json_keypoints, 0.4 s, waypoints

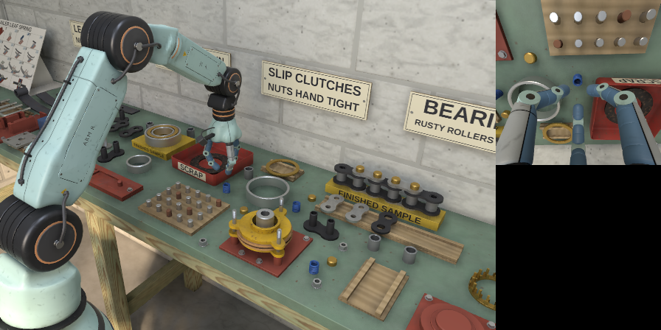R 510 3 88, 1 0 -100, 52 85 0, 31, tips 0 -24 146, 20 11 147, -20 11 147. Base. Camera -337 -685 707, 71 51 -49, 59 -81 0
{"arm": {"points": [509.3, 2.8, 208.4, 496.6, -19.0, 88.4, 523.2, 24.1, 88.4], "thumb": [0.0, -23.6, 146.5], "index": [20.3, 11.4, 146.6], "middle": [-20.0, 11.4, 146.6]}, "base": [0.0, 0.0, 0.000]}

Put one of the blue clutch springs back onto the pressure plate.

{"arm": {"points": [509.0, 0.6, 145.1, 498.7, -22.6, 25.1, 520.4, 23.7, 25.1], "thumb": [0.0, -23.9, 145.7], "index": [20.7, 11.5, 146.7], "middle": [-20.4, 11.5, 146.8]}}
